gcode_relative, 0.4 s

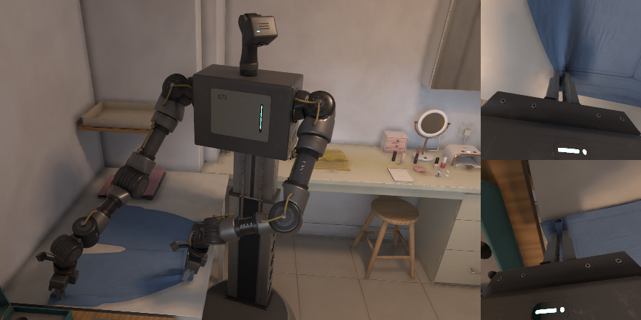R 604 -463 37, 9 -26 -96, -94 -33 0, 8. L 374 -107 38, 11 -33 -94, -95 -33 0, 8. Base. Camera 1311 401 1062, -84 -28 -46, -33 94 3

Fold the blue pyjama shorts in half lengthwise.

T1 G91 G1 X0.0 Y0.2 Z5.0 A-0.1 B-0.3 C-0.3 S4.6
T2 G91 G1 X0.4 Y0.1 Z2.3 A0.2 B-0.2 C0.0 S4.1
